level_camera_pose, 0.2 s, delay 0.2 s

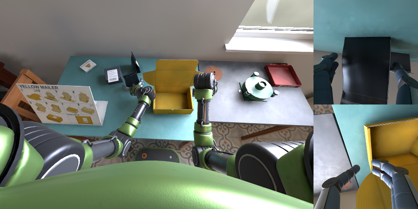R 266 676 390, -7 96 28, -99 -9 5, 26, tips 0 -22 145, 12 21 146, -12 21 147. L -183 784 548, -29 50 81, -94 1 -34, 126, tips 0 73 146, 12 -72 146, -12 -72 147. Base. Camera 1622, 0 90 43, 100 0 0
R567669348493596528401491505026t500500500i500500500m500500500 L454696387471550581406501466126t500500500i500500500m500500500 B500500500

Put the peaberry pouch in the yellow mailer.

Ri500501500 L454697388471550581406501466126m500501500
